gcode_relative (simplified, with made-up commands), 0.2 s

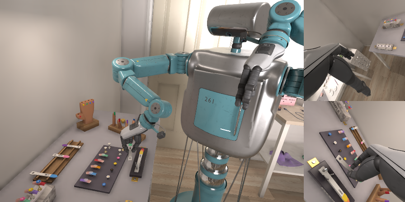R 436 -222 79, -14 -14 -98, 68 -73 0, 1, tips 15 34 124, 16 56 126, 6 45 63. L 385 139 393, 0 0 -100, -100 0 0, 96, tips 15 12 123, 21 -106 124, 4 -106 125. Base. Camera 900 227 532, -74 -57 -35, -63 77 7

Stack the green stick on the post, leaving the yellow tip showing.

T1 G91 G1 X-15.7 Y15.7 Z-6.2 A0.0 B0.0 C-6.6 S0.0
